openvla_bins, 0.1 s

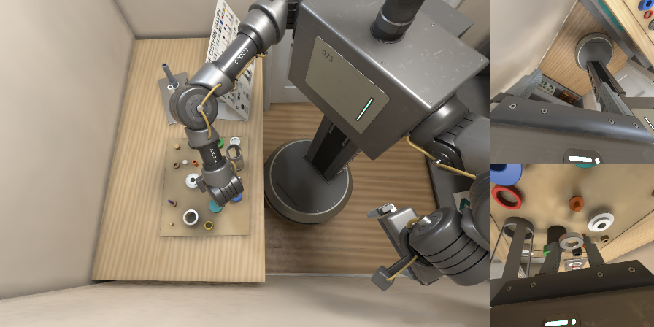R -135 36 1008, -24 -14 96, -85 51 -14, 43. L 292 157 539, 13 26 96, -42 -86 29, 110. Base. Camera 1045, -5 -33 -94

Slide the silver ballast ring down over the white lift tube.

117 113 125 129 129 130 74 128 128 128 128 128 128 255 128 128 128
